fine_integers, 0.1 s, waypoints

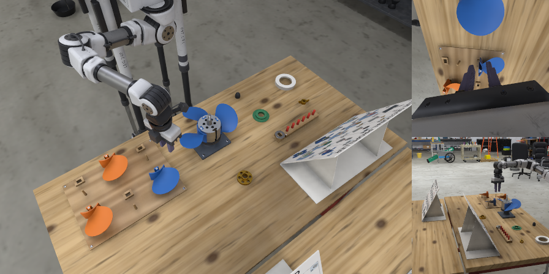R 674 -233 165, 0 1 -100, 95 31 0, 26. Base. Camera 1177 -411 952, -48 32 -82, 57 82 -1
67388,-23320,16536,-18356,-25406,-165,2601,0,0,0

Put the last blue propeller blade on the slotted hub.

67810,-28416,12136,-21959,-22533,-119,2601,26,-8,2
